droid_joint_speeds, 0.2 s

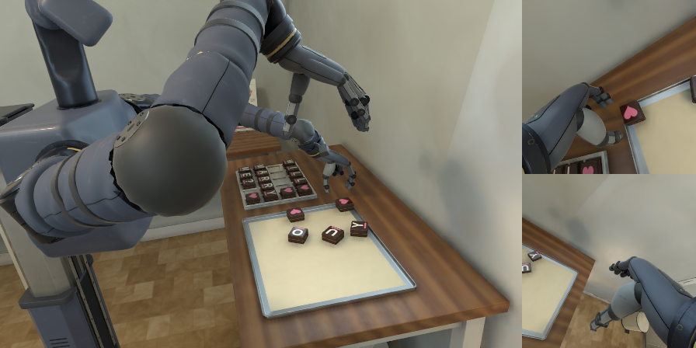R joints 116 42 -76 111 -96 99 -113, 489 -141 407, 0 0 -100, 100 0 0, 96, tips 15 -12 123, 21 106 124, 4 106 125, -13 107 122, -28 104 102. L joints 72 54 -85 96 44 -65 68, 614 301 62, 0 1 -100, -96 -26 0, 54, tips 15 -12 125, 24 -81 126, 6 -81 126, -10 -41 66, -21 -39 60. Torso joints 719. Camera 374 -742 601, 1 91 -41, 99 -5 -10

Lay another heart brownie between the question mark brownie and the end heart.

[0.00, 0.00, 0.00, 0.00, 0.00, 0.00, 0.00, 0.00, 0.000, 0.000, 0.000, 0.000, 0.000, 0.000, 0.000, 0.000, 0.000, 0.000, 0.000, 0.000, 0.000, 0.000, 0.000, -0.01, -0.20, 0.01, -0.17, 0.14, 0.26, -0.43, 0.44, 0.000, 0.000, 0.000, 0.000, 0.000, 0.000, 0.000, 0.000, 0.000, 0.000, 0.000, 0.000, 0.000, 0.000, 0.000, 0.000]
